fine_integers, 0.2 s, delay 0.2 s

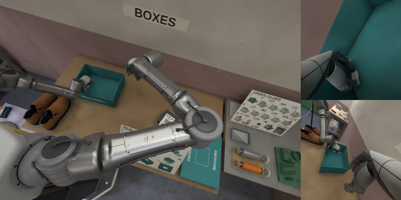R 558 -294 406, 0 0 -100, 50 87 0, 46, tips 13 19 134, 25 82 136, 6 82 136, -12 82 131. L 616 143 26, 6 37 -93, -99 16 0, 37, tips 15 -29 133, 25 -82 136, 7 -82 136, -11 -81 132. Base. Camera 97 -447 1062, 46 3 -89, 24 -97 9
55842,-29443,40558,-8111,-30344,0,4609,1346,1946,13415,2467,8193,13581,623,8158,13560,-1155,8228,13125,61632,14346,2615,-18377,21502,3572,3708,1504,-2857,13310,2488,-8168,13618,675,-8200,13569,-1123,-8149,13184,0,0,0

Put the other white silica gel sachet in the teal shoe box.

55869,-29437,40573,-8110,-30347,-5,4607,1329,1944,13418,2464,8200,13579,619,8167,13577,-1151,8156,13119,61400,14489,2141,-18395,21493,3560,6106,1197,-1229,13400,2483,-8878,13516,674,-8783,13495,-1122,-8814,13110,5,0,1
